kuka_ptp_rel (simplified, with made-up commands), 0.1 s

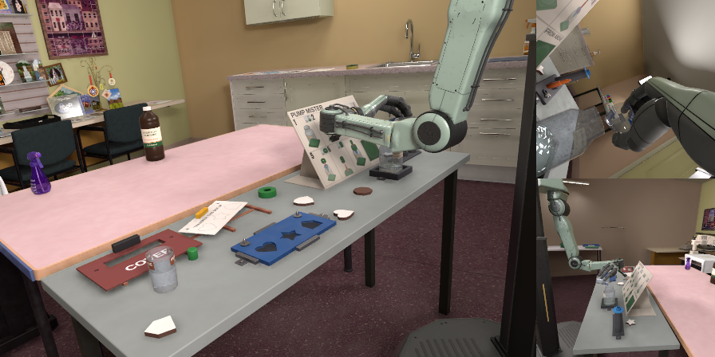R joints 46 8 88 -90 -108 51, 154 -423 175, -85 -6 -52, -35 -67 66, 46, tips 20 21 149, 28 85 150, 5 86 150, -16 81 145. Torso joints 617. Base. Camera 480 940 458, 9 -95 -31, -99 -6 -9

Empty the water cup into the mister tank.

PTP_REL {A1 0.06, A2 -1.07, A3 2.45, A4 1.22, A5 0.10, A6 2.51}
GRIP(31.2)
